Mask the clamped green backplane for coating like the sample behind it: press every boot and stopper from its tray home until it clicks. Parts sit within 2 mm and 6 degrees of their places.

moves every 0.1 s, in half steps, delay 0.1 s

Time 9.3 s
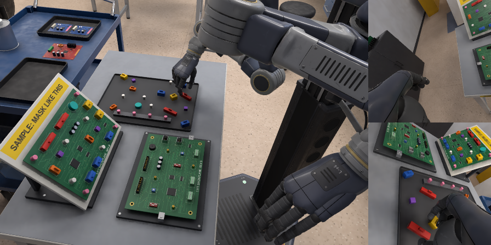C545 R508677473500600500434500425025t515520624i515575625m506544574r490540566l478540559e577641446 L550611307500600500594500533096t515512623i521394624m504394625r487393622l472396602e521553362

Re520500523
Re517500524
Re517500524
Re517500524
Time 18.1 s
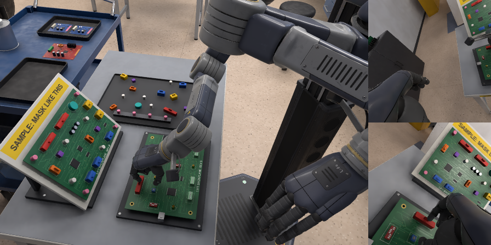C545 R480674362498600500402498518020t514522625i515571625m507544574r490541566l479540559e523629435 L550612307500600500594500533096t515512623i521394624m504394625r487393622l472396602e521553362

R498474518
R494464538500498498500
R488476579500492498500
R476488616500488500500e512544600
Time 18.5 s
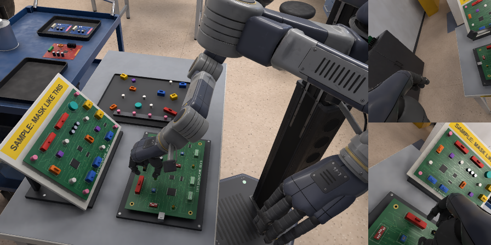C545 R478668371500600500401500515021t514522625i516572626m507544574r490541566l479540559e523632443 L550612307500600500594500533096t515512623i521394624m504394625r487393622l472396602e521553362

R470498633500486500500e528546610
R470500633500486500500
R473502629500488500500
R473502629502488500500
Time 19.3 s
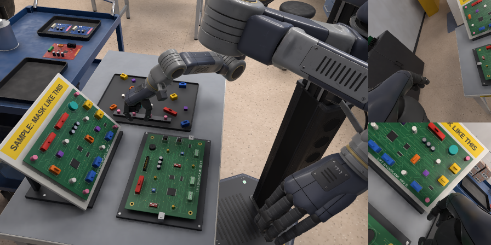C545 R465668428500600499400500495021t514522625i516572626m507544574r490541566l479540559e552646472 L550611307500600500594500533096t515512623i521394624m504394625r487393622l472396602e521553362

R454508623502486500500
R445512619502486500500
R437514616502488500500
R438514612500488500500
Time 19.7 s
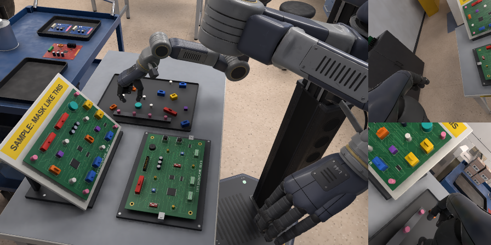C545 R455671451500600500401500486021t514522625i516572626m507544574r490541566l479540559e553646472 L550611307500600500594500533096t515512623i521394624m504394625r487393622l472396602e521553362

R448518593500490502500e463490531
R463526570502494502500
R482530539
R493528515500498500500
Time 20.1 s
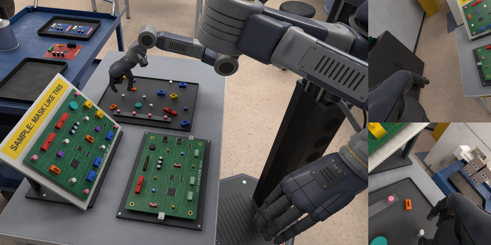C545 R445677470500600500402500480021t514522625i516572626m507544574r490541566l479540559e545644478 L550611307500600500594500533096t515512623i521394624m504394625r487393622l472396602e521553362

R500516502
R502504500
hold
hold
hold
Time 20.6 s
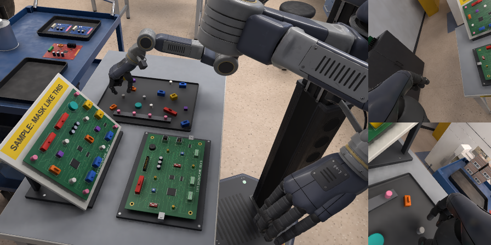C545 R444679470500600500402500480021t514522625i516572626m507544574r490541566l479540559e545644478 L550611307500600500594500533096t515512623i521394624m504394625r487393622l472396602e521553362

hold
R503498496
hold
hold
hold
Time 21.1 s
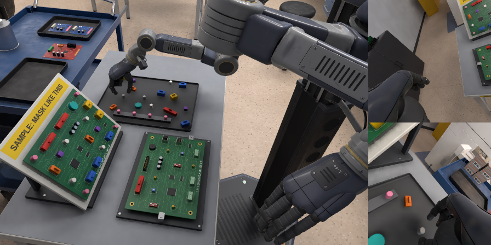C545 R444679470500600500402500480021t514522625i516572626m507544574r490541566l479540559e545644478 L550611307500600500594500533096t515512623i521394624m504394625r487393622l472396602e521553362

R502512500t501510500i500491500
R502524500t500514500i500488500
R504522501i500487500
R504514501t500503499i500497499m500500499r500500499
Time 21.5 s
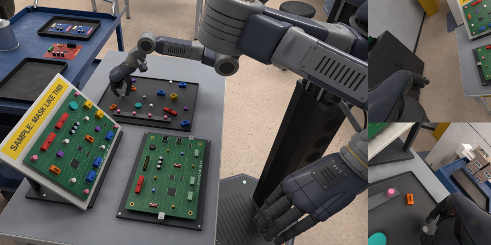C545 R444682470500600500402500480004t515534625i515561626m507544574r490541566l479540559e546644478 L550611307500600500594500533096t515512623i521394624m504394625r487393622l472396602e521553362

Rt500503500i500496500m500499500r500499500
R502502500t500503499i500498499m500499499
Rr500500499l500500499
Rm500500499
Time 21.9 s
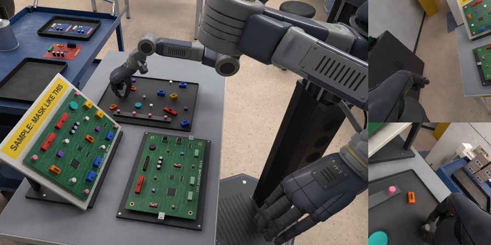C545 R445683470500600500402500480002t515535625i516559626m507543574r490540566l479540559e546645477 L550611307500600500594500533096t515512623i521394624m504394625r487393622l472396602e521553362

R502500500500500502500m500500499
hold
R502498500
hold
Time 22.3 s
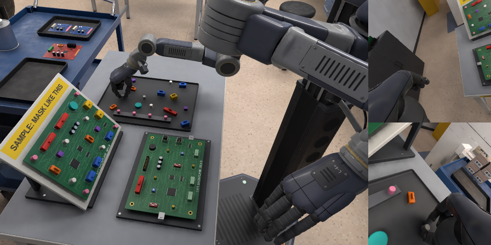C545 R445684470500600500402500480001t515535624i516559625m507543573r490540565l479540558e546645477 L550611307500600500594500533096t515512623i521394624m504394625r487393622l472396602e521553362

hold
hold
R502492500
R502484498
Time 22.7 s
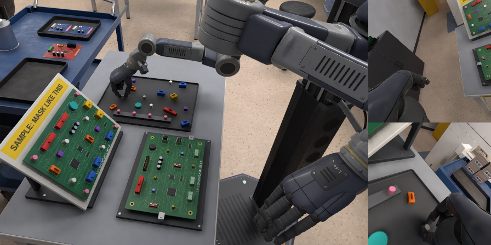C545 R444683470500600500402500480001t515535624i516559625m507543573r490540565l479540558e546645477 L550611307500600500594500533096t515512623i521394624m504394625r487393622l472396602e521553362

R505470497
R511456488500496500500
R528450453500490500500
R550452416500484500500
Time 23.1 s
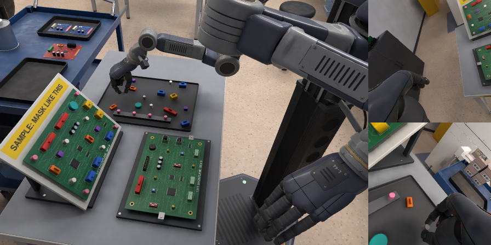C545 R447675465499600500403499476001t515535624i516559625m507543573r490540565l479540558e547645477 L550611307500600500594500533096t515512623i521394624m504394625r487393622l472396602e521553362

R562466397500482500500
R566478391500482500500
R564486387500480498500
R560490386500480498500
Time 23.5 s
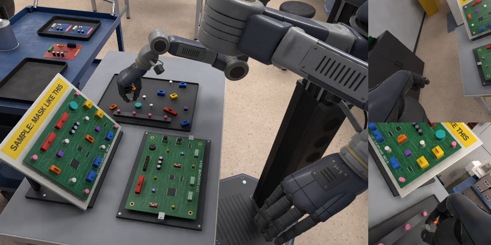C545 R460669442499600500407499463001t515535624i516559625m507543573r490540565l479540558e554646472 L550611307500600500594500533096t515512623i521394624m504394625r487393622l472396602e521553362

R557494385500480500500
R553496382500480500500
R550496380498482500500
R550498380498482500500e456496503
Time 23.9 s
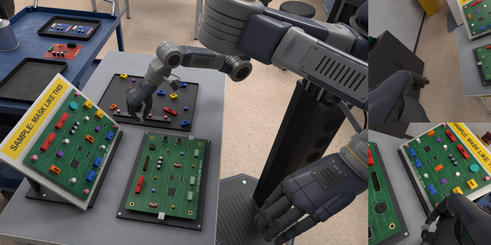C545 R472668415499600500414500450001t515535624i516559625m507543573r490540565l479540558e553646472 L550611307500600500594500533096t515512623i521394624m504394625r487393622l472396602e521553362

R549498382498480500500
R547498383500480500500
R548498379500480500500
R550498380498482500500
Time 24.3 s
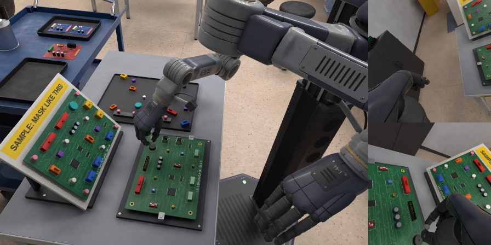C545 R481668392499600501421500439001t515535624i516559625m507543573r490540565l479540558e543645471 L550611307500600500594500533096t515512623i521394624m504394625r487393622l472396602e521553362

R550498380498482500500
R549498382498480500500
R549496382498480500500
R546498385498482500500e450460424
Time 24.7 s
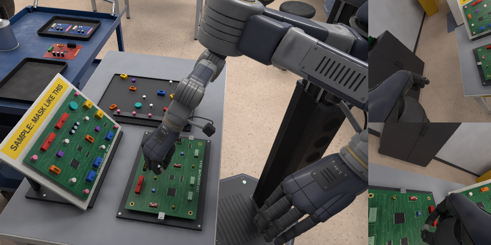C545 R492668362500600501432500427001t515535624i516559625m507543573r490540565l479540558e525637456 L550611307500600500594500533096t515512623i521394624m504394625r487393622l472396602e521553362

R538508404498486500500e467464434
R529520430498490500500
R516528462
R507528487
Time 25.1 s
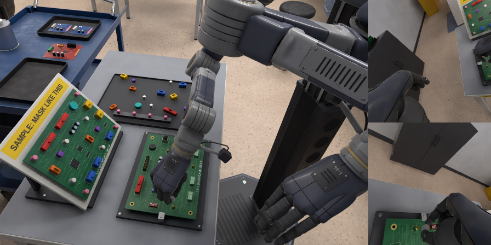C545 R499672346500600501438501422001t515535624i516559625m507543573r490540565l479540558e521632444 L550612307500600500594500533096t515512623i521394624m504394625r487393622l472396602e521553362

R502516500
hold
R500498502498500502500
hold
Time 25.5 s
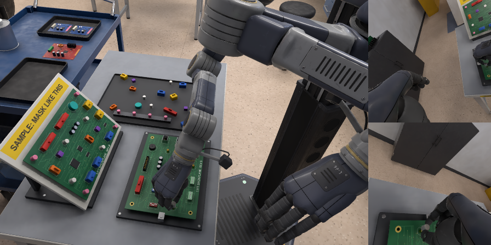C545 R499674345500600500438500422001t515535624i516559625m507543573r490540565l479540558e521632444 L550611307500600500594500533096t515512623i521394624m504394625r487393622l472396602e521553362

Rt501501500m500500499
hold
hold
R501500506
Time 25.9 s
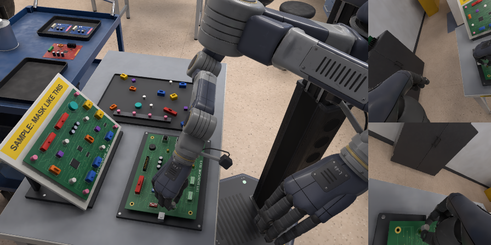C545 R499674345499600500438499422002t515535625i516559625m507543572r490540565l479540558e521632445 L550612307500600500594500533096t515512623i521394624m504394625r487393622l472396602e521553362

hold
hold
R502498502
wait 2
R499500504
R499500506
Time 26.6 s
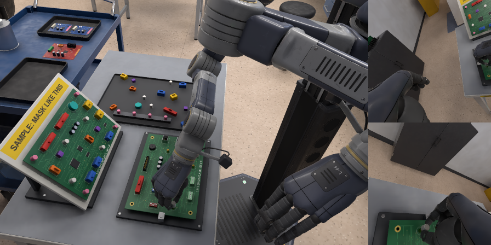C545 R498674346499600500438499422002t515535625i516559625m507543572r490540565l479540558e522632445 L550612307500600500594500533096t515512623i521394624m504394625r487393622l472396602e521553362

R501504504500500498500t500502499
R502510502
R502512502
R502510502
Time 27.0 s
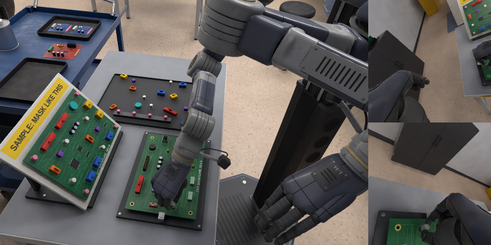C545 R498676346500600500438500422001t515535624i516559625m507543572r490540565l479540558e522633445 L550612307500600500594500533096t515512623i521394624m504394625r487393622l472396602e521553362

R502508502
R502506502
hold
hold
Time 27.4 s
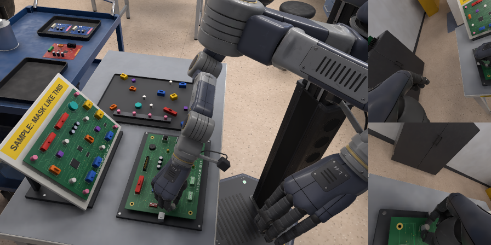C545 R498678346500600500438500422001t515535624i516559625m507543572r490540565l479540558e522633445 L550612307500600500594500533096t515512623i521394624m504394625r487393622l472396602e521553362

hold
R502500502t500501500i500499500
R502502502t500501500i500499500
Rt500498500i500501500
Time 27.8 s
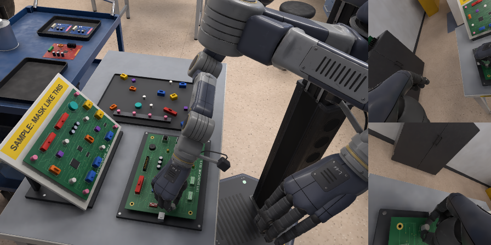C545 R498678346500600500438500422002t515534624i516559626m507543572r490540565l479540558e522633445 L550612307500600500594500533096t515512623i521394624m504394625r487393622l472396602e521553362

R502498502t500497500i500503500
R500486502t500496500i499505500
R502476502t500496500
R501476504m500500501r500500501l500500501
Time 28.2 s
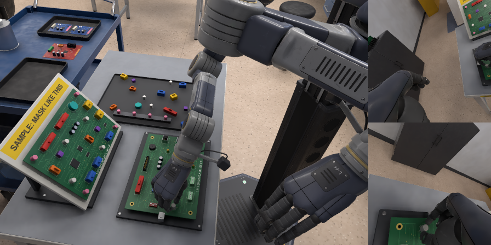C545 R498676346500600500438500422008t515531624i515563625m507543572r490540565l479540558e522633445 L550612307500600500594500533096t515512623i521394624m504394625r487393622l472396602e521553362

R505484507i500501500
R513490517m500500502
R519498524
R514508519
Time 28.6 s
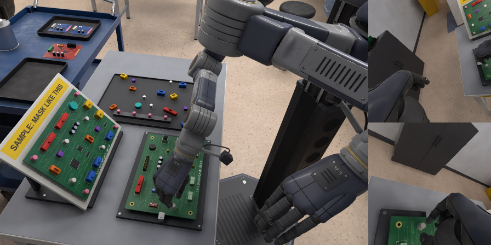C545 R500674348500600500438500422009t515529624i515564625m507543574r490540566l479540559e522633447 L550612307500600500594500533096t515512623i521394624m504394625r487393622l472396602e521553362

R506516509
R502522502
R503530505502500498500i500501500
R505530507
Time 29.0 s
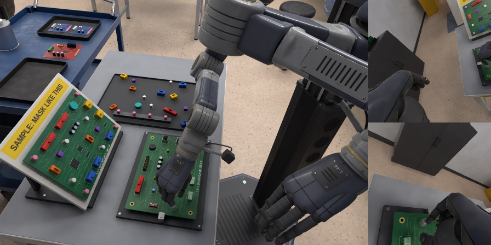C545 R501675349499600498438498422008t515529624i515562624m507543574r490540566l479540559e524635449 L550611307500600500594500533096t515512623i521394624m504394625r487393622l472396602e521553362

R507526508i499504501
R505508507i499505502
R505488507
R501470515i499504501
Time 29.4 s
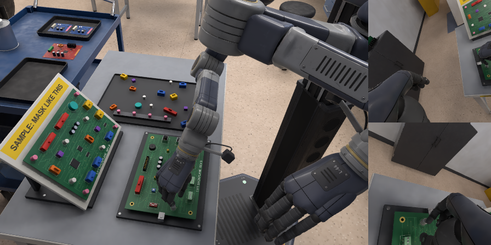C545 R501675350500600499438499422010t515529624i515564625m507543574r490540566l479540559e524635449 L550612307500600500594500533096t515512623i521394624m504394625r487393622l472396602e521553362

R498460528i500501500e492500517
R495472573500498500500i500499500e511518553
R493488615500496500500i500498500
R490498635500494500500
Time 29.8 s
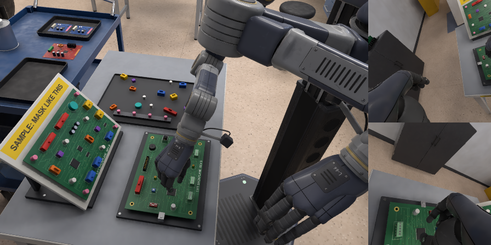C545 R500669364500600500439500421010t515529624i515566626m507543574r490540566l479540559e529640460 L550612307500600500594500533096t515512623i521394624m504394625r487393622l472396602e521553362

R488502636502494500500
R486506634502496500500
R487508632502496500500
R489508632502494500500
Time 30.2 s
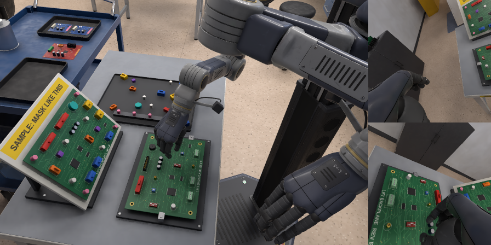C545 R497670390500600499441500419010t515529624i515565626m507543574r490540566l479540559e548646471 L550611307500600500594500533096t515512623i521394624m504394625r487393622l472396602e521553362

R488506634502494500500
R486508636502496500500
R486508636502496498500
R486508636502494498500
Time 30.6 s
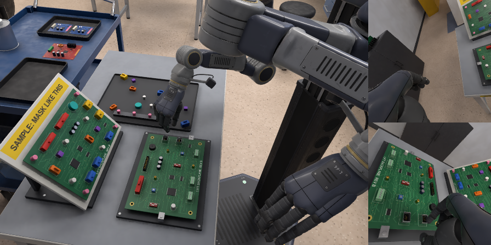C545 R494671422500600500444500417010t515529624i515565626m507543574r490540566l479540559e576645465 L550611307500600500594500533096t515512623i521394624m504394625r487393622l472396602e521553362

R487508632502494500500
R491512613
R494516589
R496520556500498498500
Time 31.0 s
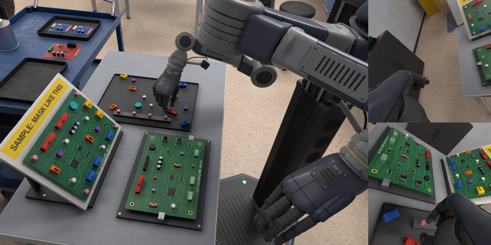C545 R492673444500600500446500416010t515529624i515565626m507543574r490540566l479540559e576644461 L550611307500600500594500533096t515512623i521394624m504394625r487393622l472396602e521553362

R498522528
R500516510
hold
hold
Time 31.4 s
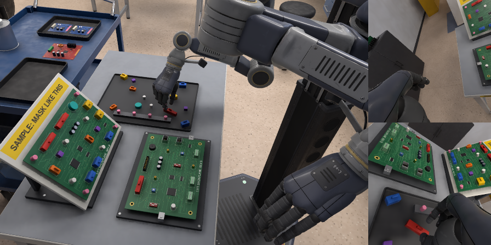C545 R492677450501600500447500415010t515529624i515565626m507543574r490540566l479540559e575645461 L550611307500600500594500533096t515512623i521394624m504394625r487393622l472396602e521553362

R502498500
hold
hold
hold
R502500498
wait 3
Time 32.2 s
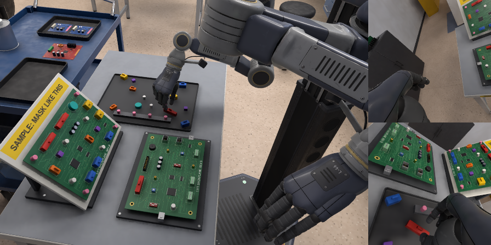C545 R492677449501600500447500415010t515529624i515565626m507543574r490540566l479540559e575645461 L550611307500600500594500533096t515512623i521394624m504394625r487393622l472396602e521553362

R502516502t500498500i500502500
R502532502500502502500
R502530500t500498500
R502518500
